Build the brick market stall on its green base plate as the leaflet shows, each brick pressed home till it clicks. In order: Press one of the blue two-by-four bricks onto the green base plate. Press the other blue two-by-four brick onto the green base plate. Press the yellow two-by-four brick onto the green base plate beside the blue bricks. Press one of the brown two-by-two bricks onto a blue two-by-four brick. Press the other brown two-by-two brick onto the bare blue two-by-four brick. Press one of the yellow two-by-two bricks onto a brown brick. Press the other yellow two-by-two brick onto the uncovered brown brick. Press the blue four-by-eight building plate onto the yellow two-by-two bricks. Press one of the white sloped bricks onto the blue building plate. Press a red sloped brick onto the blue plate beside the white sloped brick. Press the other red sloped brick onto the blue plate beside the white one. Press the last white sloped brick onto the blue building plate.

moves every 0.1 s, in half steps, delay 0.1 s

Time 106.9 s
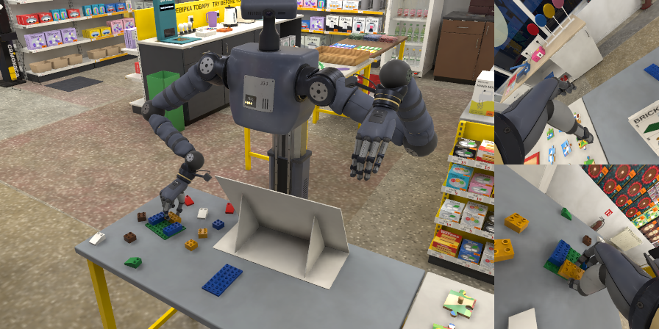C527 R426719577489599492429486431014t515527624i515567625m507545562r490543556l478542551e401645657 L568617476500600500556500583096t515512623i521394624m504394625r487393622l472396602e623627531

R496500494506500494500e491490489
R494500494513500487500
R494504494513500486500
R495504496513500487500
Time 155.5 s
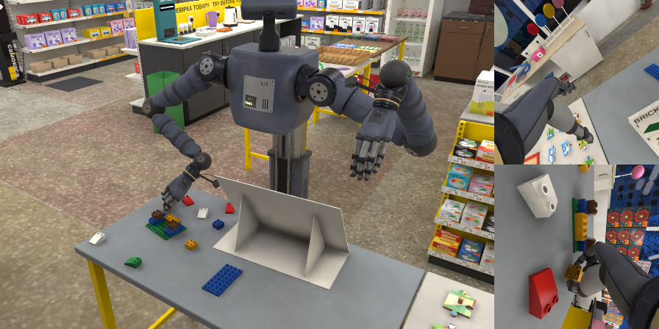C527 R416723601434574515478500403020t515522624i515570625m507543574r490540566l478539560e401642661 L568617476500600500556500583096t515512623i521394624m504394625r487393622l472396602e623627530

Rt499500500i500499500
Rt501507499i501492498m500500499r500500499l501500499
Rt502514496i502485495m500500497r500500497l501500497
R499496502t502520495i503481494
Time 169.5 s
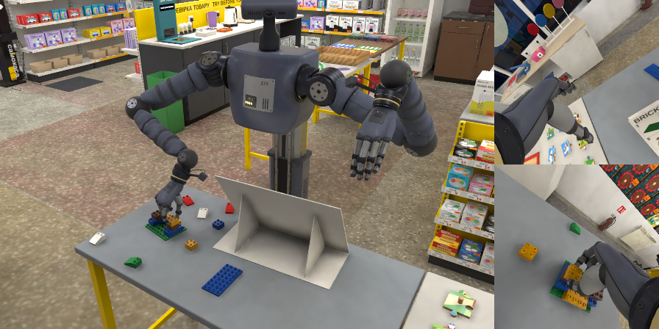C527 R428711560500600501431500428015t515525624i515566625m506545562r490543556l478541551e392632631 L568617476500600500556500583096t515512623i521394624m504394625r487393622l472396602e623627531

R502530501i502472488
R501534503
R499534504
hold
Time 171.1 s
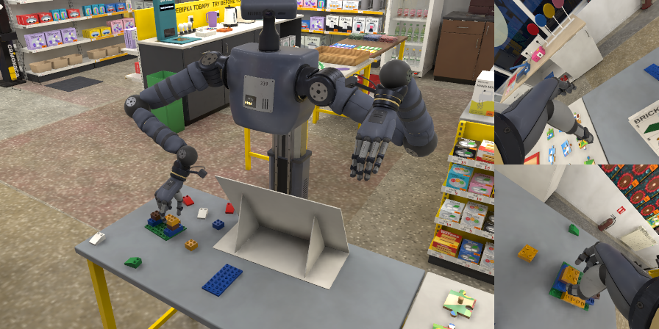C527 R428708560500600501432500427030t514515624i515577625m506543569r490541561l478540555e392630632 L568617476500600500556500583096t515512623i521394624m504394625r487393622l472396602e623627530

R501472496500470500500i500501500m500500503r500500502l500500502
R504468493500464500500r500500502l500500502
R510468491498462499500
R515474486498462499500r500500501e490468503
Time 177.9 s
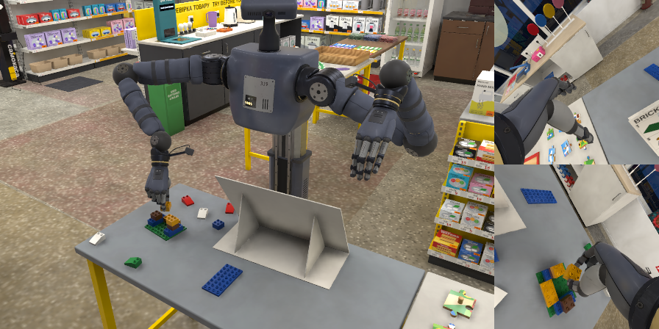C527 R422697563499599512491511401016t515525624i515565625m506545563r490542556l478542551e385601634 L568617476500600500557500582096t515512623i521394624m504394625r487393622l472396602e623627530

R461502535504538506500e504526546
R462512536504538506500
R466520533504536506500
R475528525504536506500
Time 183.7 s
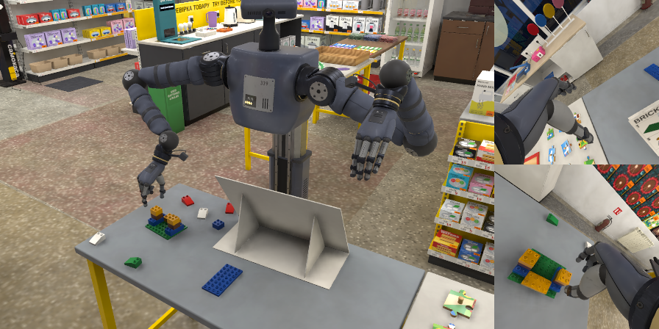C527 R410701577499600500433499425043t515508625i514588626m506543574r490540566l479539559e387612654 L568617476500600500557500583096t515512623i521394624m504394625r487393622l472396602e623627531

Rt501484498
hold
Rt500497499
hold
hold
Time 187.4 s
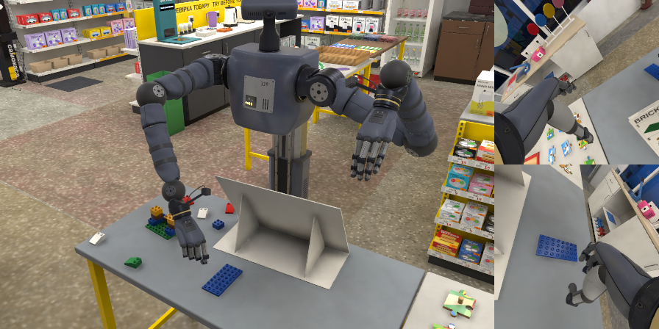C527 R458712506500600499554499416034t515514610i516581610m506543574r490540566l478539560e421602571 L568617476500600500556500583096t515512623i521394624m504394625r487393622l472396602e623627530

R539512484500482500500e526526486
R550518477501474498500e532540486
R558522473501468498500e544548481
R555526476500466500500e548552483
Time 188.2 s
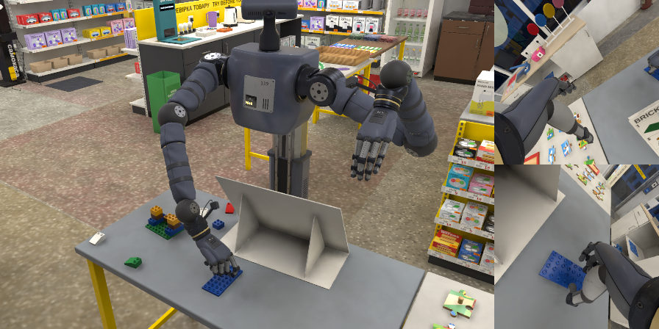C527 R475720499501600500582499443034t515514610i516581610m506543574r490540566l478539560e437617565 L568617476500600500556500583096t515512623i521394624m504394625r487393622l472396602e623627531

R500504500500498500500
hold
hold
R502510501
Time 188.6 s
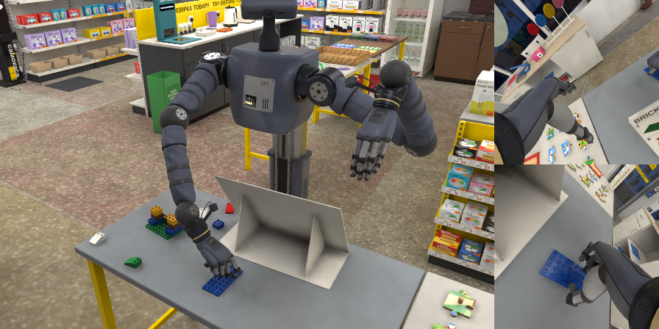C527 R476721499501600500583499445034t515514610i516581610m506543574r490540566l478539560e438620565 L568617476500600500556500583096t515512623i521394624m504394625r487393622l472396602e623627531

R499522502
R501520503
R500512500e497520508
R501510498
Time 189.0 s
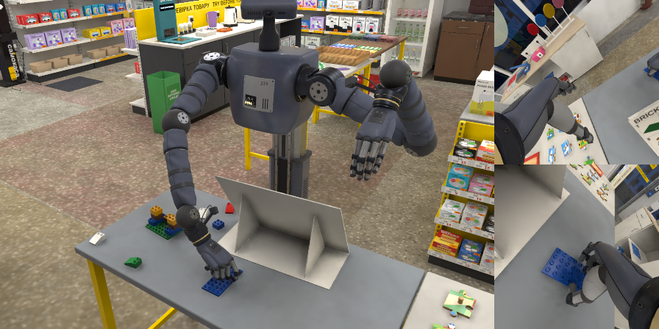C527 R476725499501600500583499445034t515514610i516581610m506543574r490540566l478539560e439623566 L568617476500600500557500583096t515512623i521394624m504394625r487393622l472396602e623627531

R497512501t501504497i501495498
R500508500
R500506500t501505498i501496498
R502504501t500501500i500499500e497512508
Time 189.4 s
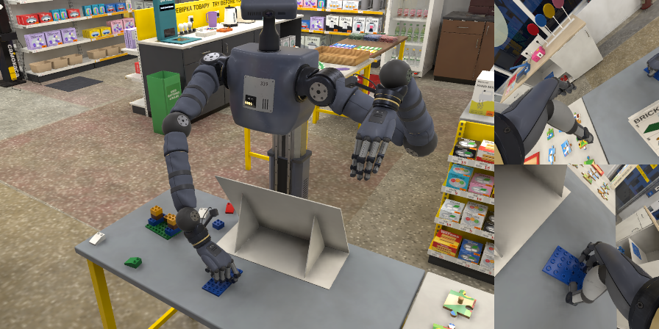C527 R476727499501600500583499444030t516516608i516578609m506543574r490540566l478539560e440626567 L568617476500600500556500583096t515512623i521394624m504394625r487393622l472396602e623627530

R502506501t499506500i500494499m500500498r500501498l500501498
Rt500510499i501490498m500500497r500500497l501500497
Rt500512498i501489497m500500497r500500497l501501497
Rt501512498m500500497r500500497l501501497
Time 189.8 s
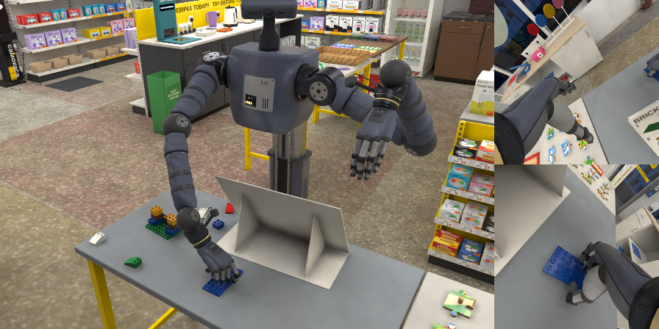C527 R476727499501600500583499444030t515516608i516578608m506543572r490540564l479539558e439628568 L568617477500600500557500583096t515512623i521394624m504394625r487393622l472396602e623627531

R497504501i502489497m500500497r500500497
R497498501m500500497r500500497l500500498
R499490502m500500497r500500497l500500498
R500482500
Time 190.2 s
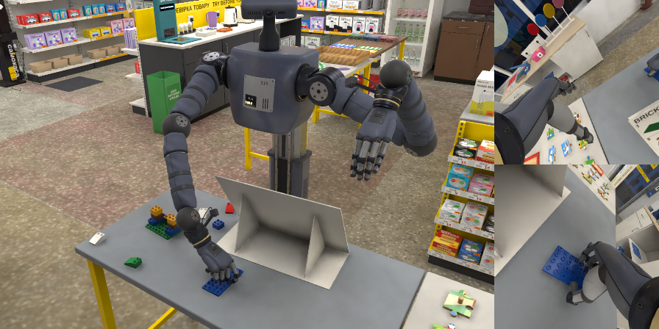C527 R476726499501600500583499444030t515516608i516578609m506544568r490540560l479540554e439627568 L568617476500600500556500583096t515512623i521394624m504394625r487393622l472396602e623627531

R498474499m500500497r500501498l500501498e480482502
R499468502e473478504
R500464500e476474502
R500466500m500501498r500501498l500501498e480474502
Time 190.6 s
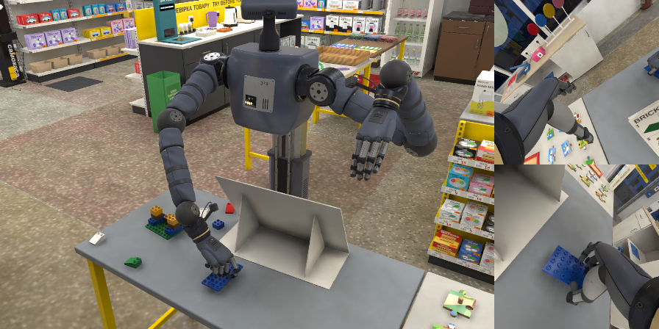C527 R476721499501600499583499444030t515516608i516578609m506544565r490541558l478541552e435623568 L568617476500600500556500583096t515512623i521394624m504394625r487393622l472396602e623627531

R500470500
R500482500
Rr499502499
hold
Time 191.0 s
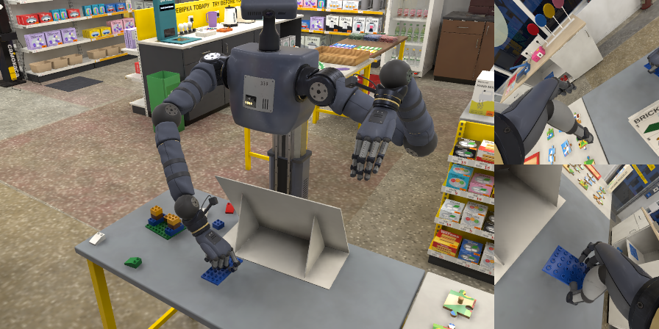C527 R476716499501600500583499444030t515516608i516578609m506545563r490542556l478542551e432619568 L568617476500600500556500583096t515512623i521394624m504394625r487393622l472396602e623627530

hold
R492492510501494498500
R483482524501488498500e464498517
R467478540501478498500e447502531
R457480551503470497500e445506536
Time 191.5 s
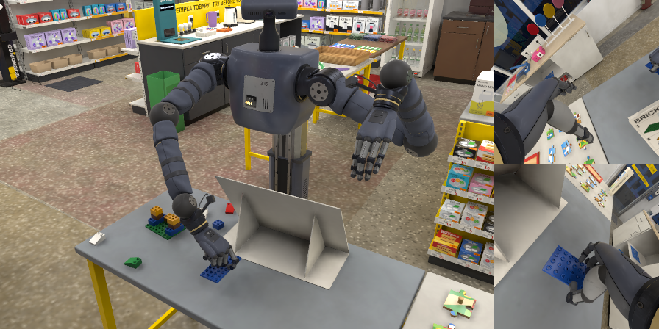C527 R474714501501600500585499448030t515516608i516578609m506545563r490543555l478542550e429618569 L568617476500600500556500583096t515512623i521394624m504394625r487393622l472396602e623627531

R448484560503466497500e448498535
R446486566503464497500e449494538
R445484568504464495500e451492538
R445486568504464495500
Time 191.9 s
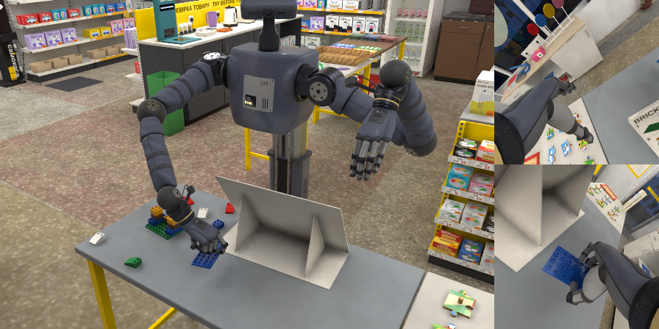C527 R464710513503600502595498469030t515516608i516578609m506545563r490543555l478542550e417618577 L568617476500600500557500583096t515512623i521394624m504394625r487393622l472396602e623627531

R445486568502462494500
R445486568502462494500
R445488568504462495500
R445490568503464497500
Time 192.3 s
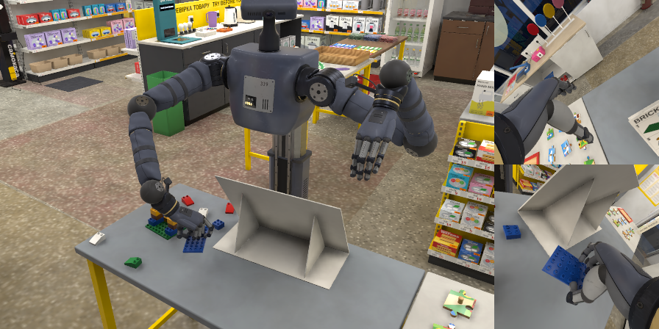C527 R454708526506600504600495493030t515516608i516578609m506545563r490543555l478542550e408616585 L568617476500600500557500583096t515512623i521394624m504394625r487393622l472396602e623627530

R445492568502464494500
R445492568502464494500
R445492568502464494500
R445492568502462494500
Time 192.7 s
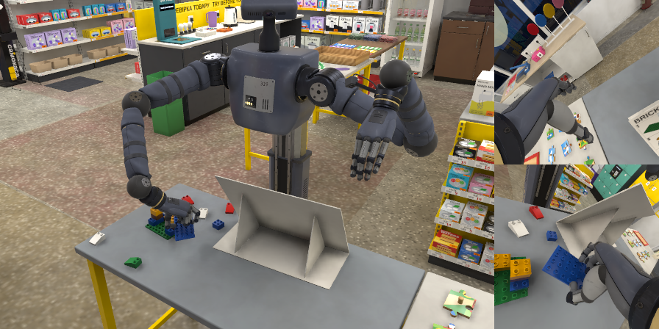C527 R440705542508599507597491523030t515516608i516578609m506545563r490543555l478542550e402615592 L568617476500600500556500583096t515512623i521394624m504394625r487393622l472396602e623627530

R445494568502462494500
R443496567502464494500
R448498565500464494500
R452502560500464494500e490488518
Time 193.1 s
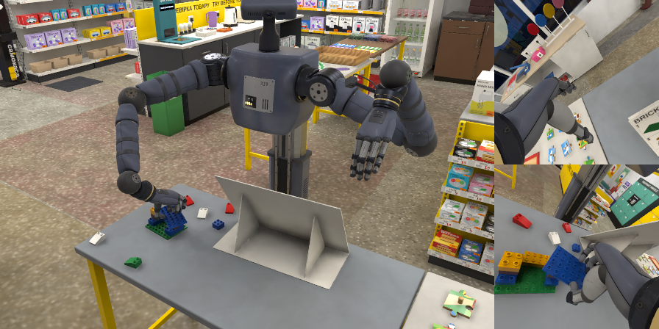C527 R428704556510599510587487548030t515516608i516578609m506545563r490543555l478542550e397613598 L568617476500600500557500583096t515512623i521394624m504394625r487393622l472396602e623627530

R460506550500464494500
R469510536502468494500
R482514523501476496500
R492514512501482496500
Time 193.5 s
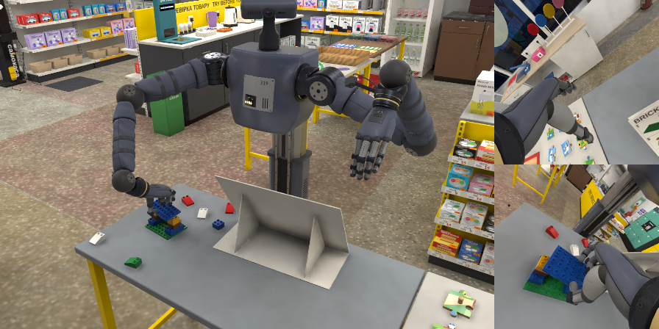C527 R420705567512599512571483568030t515516608i516578609m506545563r490543555l478542550e396612600 L568617476500600500556500583096t515512623i521394624m504394625r487393622l472396602e623627531

R496510505501490498500
hold
hold
hold
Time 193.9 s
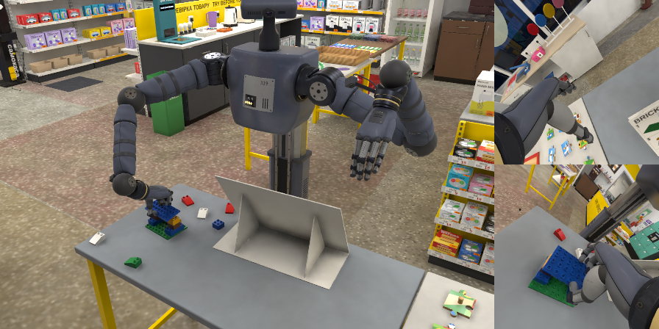C527 R418707569513598514565481574030t515516608i516578609m506545563r490543555l478542550e397614599 L568617476500600500556500583096t515512623i521394624m504394625r487393622l472396602e623627531

R503500503499496502500
R505500504499492504500e497502508
R505506504
R501512503
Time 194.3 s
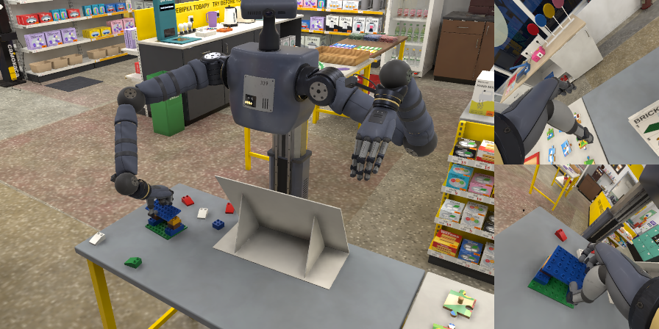C527 R419707569511599513563483576030t515516608i516578609m506545563r490543555l478542550e397614600 L568617476500600500556500583096t515512623i521394624m504394625r487393622l472396602e623627531

R500512500
R500508500
R503504503
R504500506497500501500
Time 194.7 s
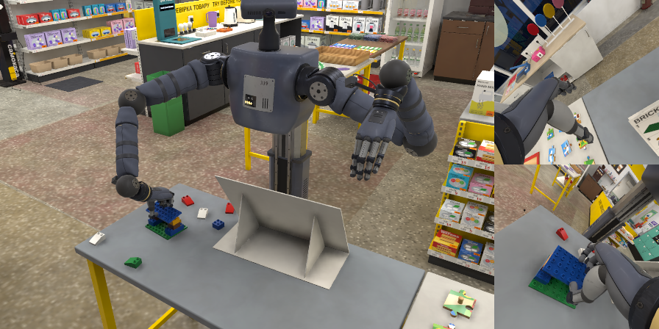C527 R419709569511599514562483576030t515516608i516578608m506545563r490543555l478542550e397616600 L568617476500600500556500583096t515512623i521394624m504394625r487393622l472396602e623627531

R504500506491500508500
R502502505485500512500
R504504506483500513500
R502506505485500514500
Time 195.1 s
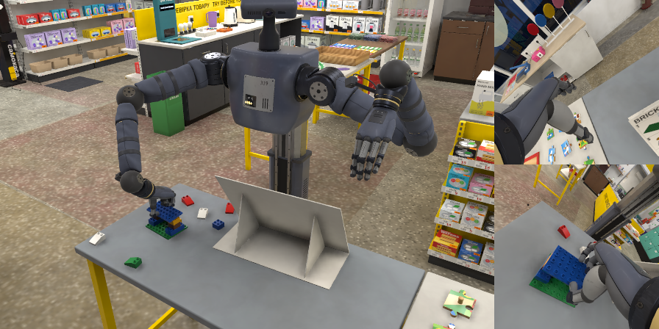C527 R420710570505600506563492577030t515516608i516578608m506545563r490543555l478542550e395613602 L568617476500600500556500583096t515512623i521394624m504394625r487393622l472396602e623627531

R503504503490500509500
Rt502511497i501489497
hold
hold
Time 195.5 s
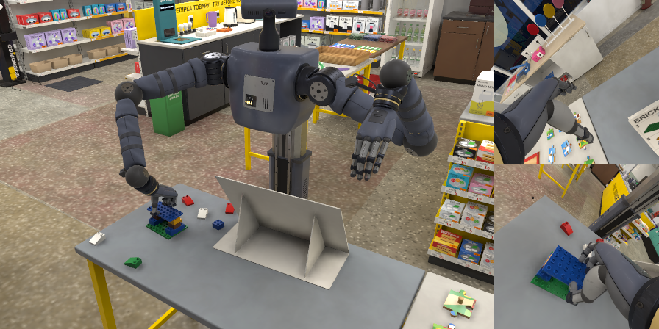C527 R420710570499600500563500578030t515516608i516578608m506545563r490543555l478542550e393610605 L568617476500600500556500583096t515512623i521394624m504394625r487393622l472396602e623627531

R498510499
R498518499
R500524500
R498532499
R500534500
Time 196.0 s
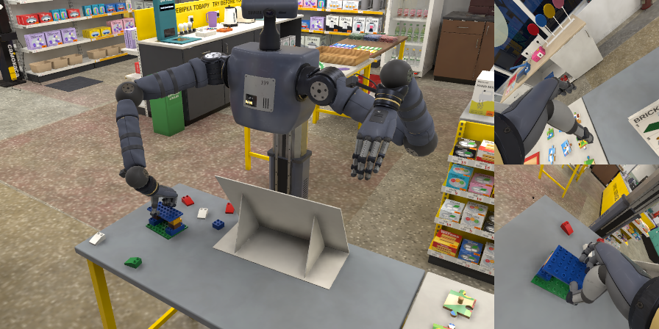C527 R420710570499600500563501578030t516517607i516579607m506545563r490543555l478542550e394611605 L568617477500600500556500583096t515512623i521394624m504394625r487393622l472396602e623627531

R499534502
R499536502504502495500
R497536501506502494500
R499536502500500500500
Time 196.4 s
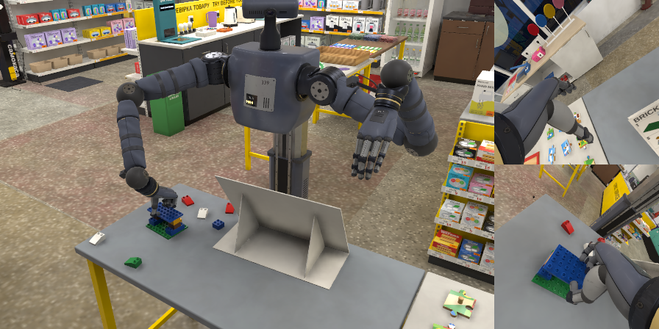C527 R420711570500600500563500578030t516518606i516580607m506545563r490543555l478542550e394612604 L569617477500600500557500582096t515512623i521394624m504394625r487393622l472396602e623627531

R502534505494500506500
R501534504497502503500
R499534502505502498500
hold
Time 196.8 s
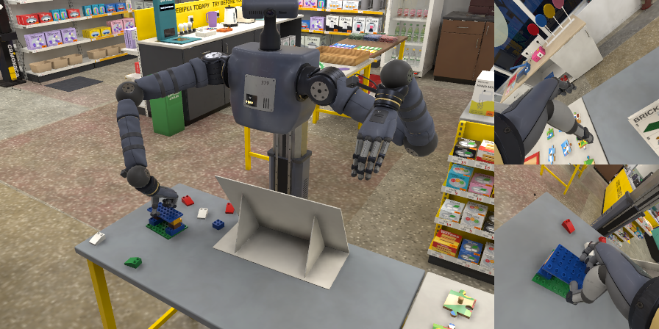C527 R420711570498600498563503578030t516517606i516580605m506545563r490543555l478542550e393611605 L569617477500600500557500582096t515512623i521394624m504394625r487393622l472396602e623627531

R499534502503500497500
hold
hold
R499518502t500507500i501490500
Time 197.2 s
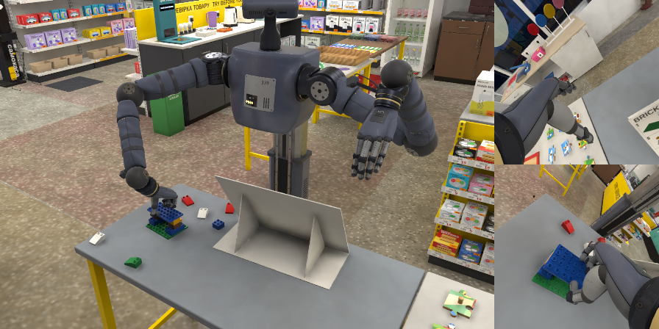C527 R420711570499600499563502578030t516518606i516580606m506545563r490543555l478542550e394612605 L569617477500600500556500583096t515512623i521394624m504394625r487393622l472396602e623627531

R499504502t500502500i500496500
R499498502t500499500i500501501
R499494502
R500490500t500498500i500503503
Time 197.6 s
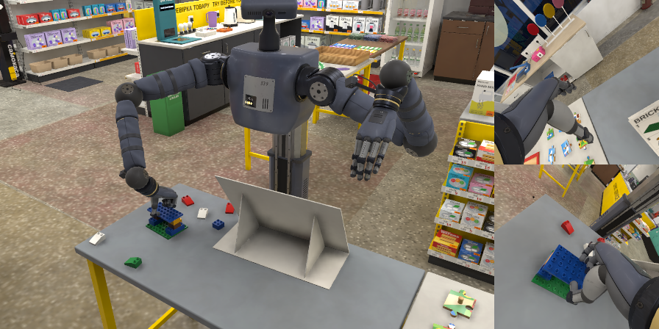C527 R420711570499600500563501578030t516517607i516579607m506545563r490543555l478542550e393611605 L568617476500600500556500583096t515512623i521394624m504394625r487393622l472396602e623627531

R502488501t500500499i500501501
R500488500t499496505i499505508m500500501
R500488500t499494507i500502505m500499503r500499502l500499501
R500488500t499490512i500506512m500500506r500499504l500499503
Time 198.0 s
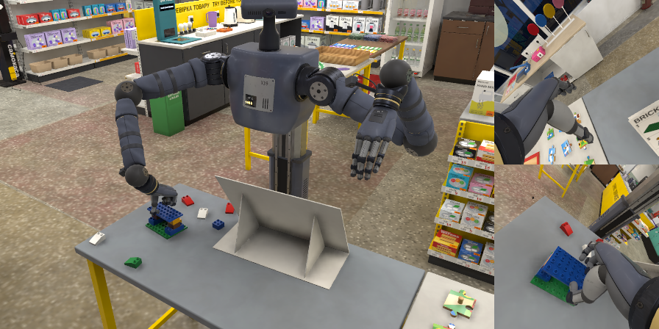C527 R420709570499600500563500578033t516516608i515583611m506545563r490543555l478542550e393610606 L568617476500600500556500583096t515512623i521394624m504394625r487393622l472396602e623627531

R500486500t500492511m500500506r500498507l501497505
R500476500m500500506r500499505l501498505
R500466500t501502500i500496496m500499506r500499506l501499506
R498464499496502499500t500507491i499494492
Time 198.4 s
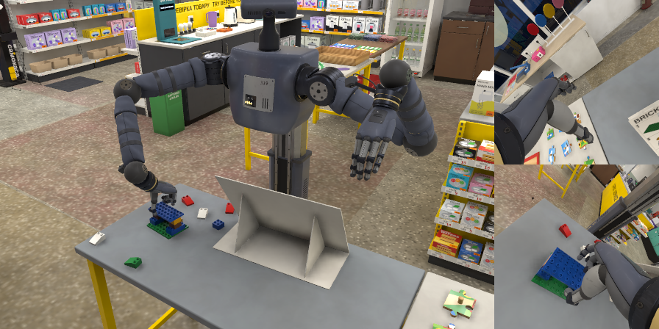C527 R420706570499600500563500578047t515505621i515589622m506544569r490541561l478540555e392608607 L568617476500600500556500583096t515512623i521394624m504394625r487393622l472396602e623627531

R494466500491506495500t500506490i500495492m500500502r500499503
R489470501487514494500t499504492i500497494
R485474501484520490500t500502500i501496499m500500499
R480478497482526490500t500500498i500499498m500501500
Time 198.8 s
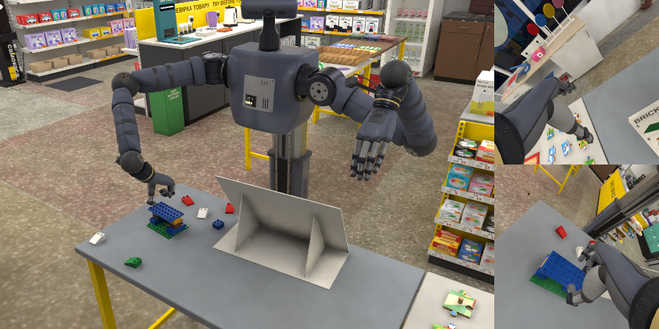C527 R419698570502600494567503574035t515512612i515582613m506543574r490540566l479539560e389604613 L568617476500600500557500583096t515512623i521394624m504394625r487393622l472396602e623627531

R478484497480530489500m500501500
R478488497480530489500m500500501
R477490499482530490500
R478492497483530488500
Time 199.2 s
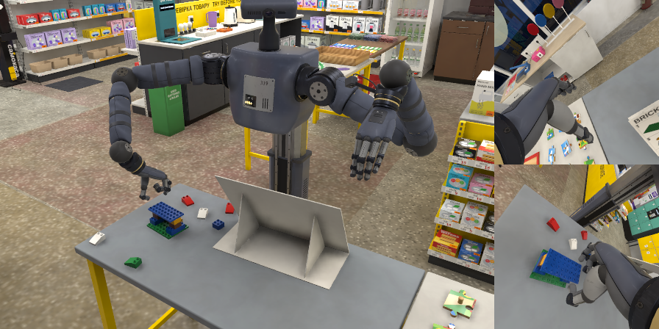C527 R415694569507598480581506558035t515513610i515581611m506544574r490540566l479539560e386603626 L568617476500600500557500583096t515512623i521394624m504394625r487393622l472396602e623627531

R478496497483532488500
R478498497484532490500
R478498497484532490500
R478500497482532490500
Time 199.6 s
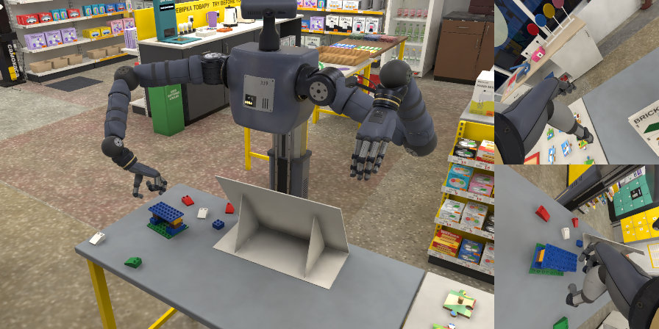C527 R410692567508594467593505537035t515513610i515581611m506544575r490540566l479539560e385604637 L568617476500600500556500583096t515512623i521394624m504394625r487393622l472396602e623627531

R476502496484532490500
R477500494484532492500
R479500495484532492500
R479502495485532493500
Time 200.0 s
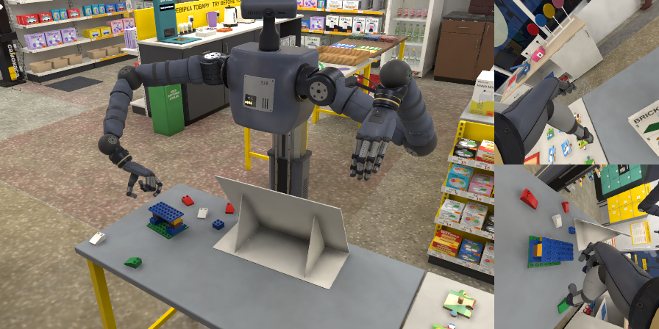C527 R405692566505589454599501514035t515513610i515581611m506544575r490540566l479539560e385607647 L568617476500600500556500583096t515512623i521394624m504394625r487393622l472396602e623627531

R478502497485532493500
R477500494485534493500
R477502494485534493500
R475502494487534494500
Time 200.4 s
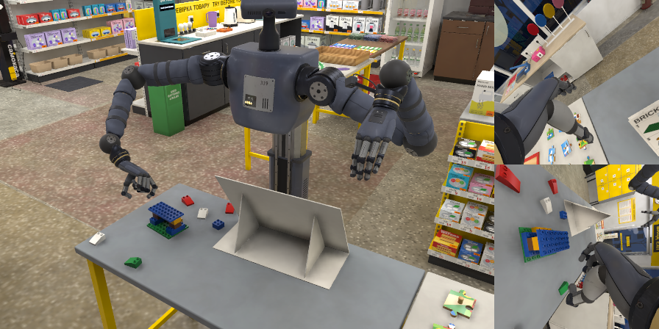C527 R400692564498583445599496490035t515513610i515581611m506544575r490540566l479539560e387609655 L568617476500600500557500583096t515512623i521394624m504394625r487393622l472396602e623627531

R475500494487534494500
R477500492489534494500
R477500492489536494500
R475500492491536495500
